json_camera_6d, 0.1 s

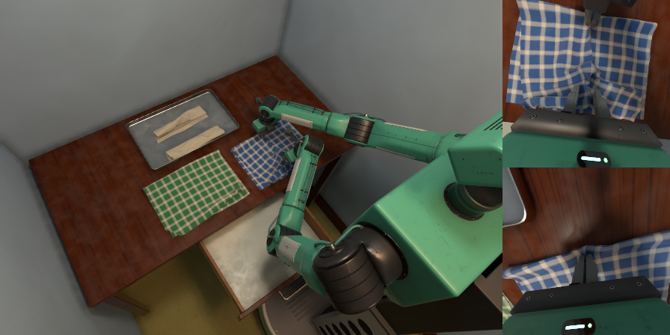R 50 -149 1449, -11 46 88, 82 -45 34, 2. L 159 -49 1354, -30 14 94, 83 -46 33, 28. Base. Camera 1996, 9 -49 -87
{"right": {"position": [0.050, -0.149, 1.449], "rotation": [-0.556, -0.763, 0.329, 0.823, -0.453, 0.342], "gripper": 0.002}, "left": {"position": [0.159, -0.049, 1.354], "rotation": [-0.479, -0.877, -0.026, 0.825, -0.460, 0.328], "gripper": 0.028}, "base": [0.000, 0.000, 0.000]}

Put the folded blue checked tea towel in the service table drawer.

{"right": {"position": [0.050, -0.148, 1.451], "rotation": [-0.556, -0.763, 0.329, 0.824, -0.453, 0.342], "gripper": 0.000}, "left": {"position": [0.167, -0.036, 1.348], "rotation": [-0.490, -0.872, 0.008, 0.825, -0.461, 0.328], "gripper": 0.031}, "base": [0.000, 0.000, 0.000]}
